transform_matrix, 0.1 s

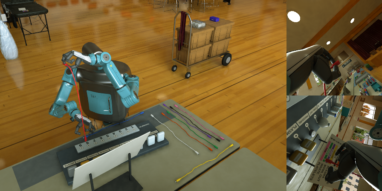R 535 92 232, 85 31 -43, -34 94 0, 29, tips 16 16 107, 16 77 108, 6 43 74. L 518 23 679, 69 -58 -44, -34 28 -90, 2, tips 19 -34 106, 19 -56 107, 6 -45 63. Base. Camera 1539 774 1244, -81 -25 -53, -30 96 0
right matrix: -0.409 -0.342 0.846 0.535 -0.146 0.940 0.310 0.092 -0.901 0.004 -0.434 0.232; gripper: 0.029; thumb: 0.016 0.016 0.107; index: 0.016 0.077 0.108; middle: 0.006 0.043 0.074
left matrix: -0.640 -0.339 0.689 0.518 -0.768 0.281 -0.575 0.023 0.001 -0.898 -0.440 0.679; gripper: 0.002; thumb: 0.019 -0.034 0.106; index: 0.019 -0.056 0.107; middle: 0.006 -0.045 0.063
base: 0.000 0.000 0.000

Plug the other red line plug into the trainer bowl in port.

right matrix: -0.409 -0.342 0.846 0.557 -0.145 0.940 0.310 0.101 -0.901 0.005 -0.434 0.224
left matrix: -0.641 -0.339 0.689 0.518 -0.768 0.282 -0.575 0.023 0.001 -0.898 -0.441 0.679; gripper: 0.001; thumb: 0.019 -0.041 0.103; index: 0.020 -0.050 0.104; middle: 0.006 -0.045 0.062
